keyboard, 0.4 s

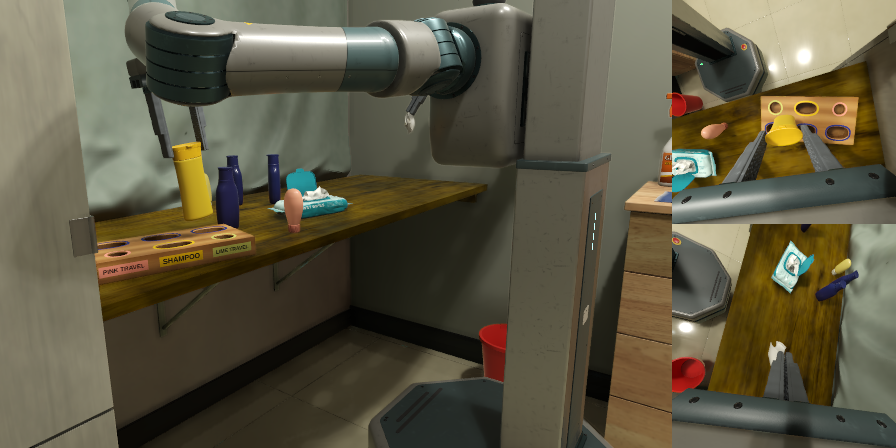R 245 -6 1655, -50 86 -3, -75 -42 52, 3. L -287 60 952, 13 99 6, -70 14 -70, 63. Base. Camera 1025, 0 22 98, 100 1 0

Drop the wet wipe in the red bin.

R> d105 f54 w16 k1 q7 l16 z4 L> a10 f17 s29 k2 e5 j3 x11
